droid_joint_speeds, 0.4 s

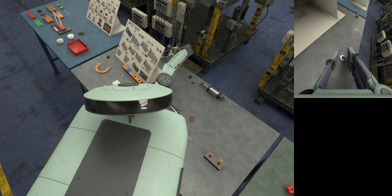R joints -1 93 105 22 -53 -84 70, 1019 58 25, 33 71 -62, 94 -19 29, 25. Torso joints 614. Base. Camera -168 -147 1005, 59 17 -79, 28 -96 0

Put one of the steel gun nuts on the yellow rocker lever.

[0.01, -0.02, 0.00, -0.03, 0.01, 0.01, 0.00, 0.79, 0.000, 0.000, 0.000, 0.000]
